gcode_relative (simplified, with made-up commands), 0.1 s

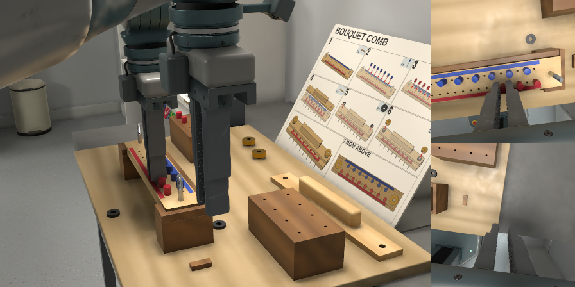R 453 -431 184, 0 0 -100, -2 -100 0, 18. L 466 -143 100, 0 0 -100, -2 -100 0, 11. Camera 273 -921 441, 33 88 -35, 93 -37 -3

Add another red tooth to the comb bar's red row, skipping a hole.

T2 G91 G1 X-0.4 Y0.5 Z-0.8 A0.0 B0.0 C0.0 S20.6
